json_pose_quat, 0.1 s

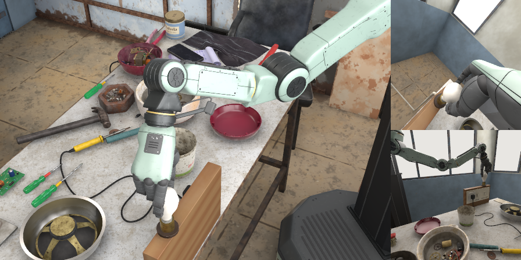R 803 286 311, 0 0 -100, 51 86 0, 38, tips 19 17 149, 19 95 150, 8 53 77, -13 51 69. Camera 922 969 1104, -20 -73 -66, -96 29 -2
{"arm": {"position": [0.803, 0.286, 0.311], "rotation": [0.001, -0.265, -0.964, 0.000], "gripper": 0.038, "thumb": [0.019, 0.017, 0.149], "index": [0.019, 0.095, 0.150], "middle": [0.008, 0.053, 0.077], "ring": [-0.013, 0.051, 0.069]}}

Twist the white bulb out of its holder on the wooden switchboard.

{"arm": {"position": [0.803, 0.287, 0.310], "rotation": [0.001, -0.391, -0.920, 0.000], "gripper": 0.041, "thumb": [0.019, 0.015, 0.149], "index": [0.019, 0.096, 0.150], "middle": [0.008, 0.053, 0.085], "ring": [-0.013, 0.050, 0.076]}}
